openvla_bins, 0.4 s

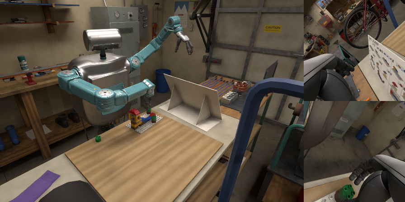R -26 37 1219, -1 89 46, 14 -46 88, 42, tips 15 18 124, 24 75 125, 7 75 125. L 220 -350 1253, 0 89 45, -73 -31 61, 96, tips 15 12 123, 21 -106 124, 4 -106 125. Base. Camera 657, 1 -89 -45

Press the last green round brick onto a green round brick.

77 110 84 128 114 120 116 128 128 128 128 128 128 128 128 128 128 128 128 128 128 128 255 128 128 128 128 128 128 128 128 128 128 128 128
